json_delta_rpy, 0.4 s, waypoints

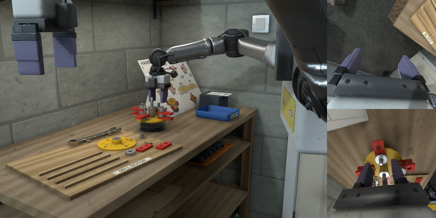R 534 -490 119, 0 0 -100, -94 35 0, 46. L 516 347 352, 0 0 -100, 0 -100 0, 94. Base. Camera 214 846 404, 21 -95 -23, -98 -21 -1

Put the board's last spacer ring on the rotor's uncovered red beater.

{"right": {"position": {"x": 0.9, "y": 56.8, "z": 43.5}, "rotation": {"roll": 0.0, "pitch": 0.2, "yaw": 0.0}}, "left": {"position": {"x": 0.1, "y": 0.0, "z": 0.0}}}
